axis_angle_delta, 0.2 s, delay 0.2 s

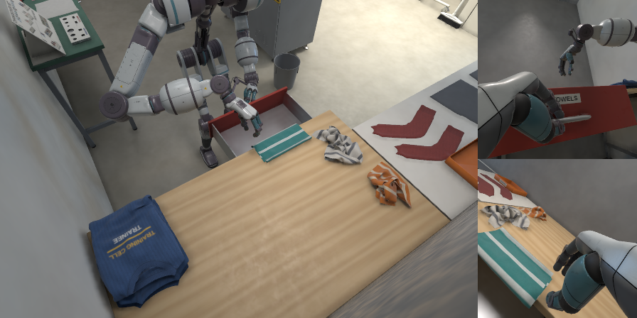R 569 -73 919, 27 8 -96, 91 30 28, 44, tips 21 26 153, 30 90 155, 6 91 155. L 242 102 689, 62 -64 -46, -61 -2 -79, 3, tips 22 -47 153, 30 -72 155, 6 -68 155. Base. Camera 1301 -560 1971, -49 28 -83, 50 87 0

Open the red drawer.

right position: 0.0 0.0 0.0; gripper: 4.5; thumb: 0.0 0.0 0.0; index: 0.0 0.0 0.0; middle: 0.0 0.0 0.0
left position: -0.4 0.1 0.0; rotation: 0.97 0.21 -0.07 0.2; gripper: 0.7; thumb: 0.0 0.3 0.0; index: 0.0 -0.2 0.0; middle: 0.0 -0.2 0.1
base: 0.0 0.0 0.0
